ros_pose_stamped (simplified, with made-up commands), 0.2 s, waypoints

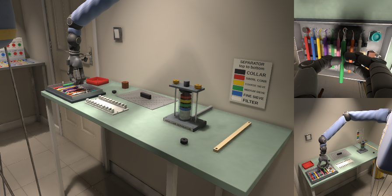R 774 -50 914, 6 10 -99, -60 -79 -12, 4, tips 0 -14 158, 15 12 160, -15 12 160. Base. Camera -481 -652 1267, 94 12 -32, 13 -99 0
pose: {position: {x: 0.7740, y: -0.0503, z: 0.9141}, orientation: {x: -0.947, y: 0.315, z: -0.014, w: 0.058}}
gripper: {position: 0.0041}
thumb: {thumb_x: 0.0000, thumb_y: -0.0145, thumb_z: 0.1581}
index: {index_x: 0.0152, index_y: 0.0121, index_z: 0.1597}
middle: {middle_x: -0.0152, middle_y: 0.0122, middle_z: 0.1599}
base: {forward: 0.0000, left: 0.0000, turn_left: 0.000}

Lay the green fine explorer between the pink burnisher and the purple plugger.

pose: {position: {x: 0.7973, y: -0.0200, z: 0.9009}, orientation: {x: -0.947, y: 0.315, z: -0.017, w: 0.058}}
gripper: {position: 0.0000}
thumb: {thumb_x: 0.0000, thumb_y: -0.0112, thumb_z: 0.1563}
index: {index_x: 0.0152, index_y: 0.0103, index_z: 0.1583}
middle: {middle_x: -0.0152, middle_y: 0.0085, middle_z: 0.1580}
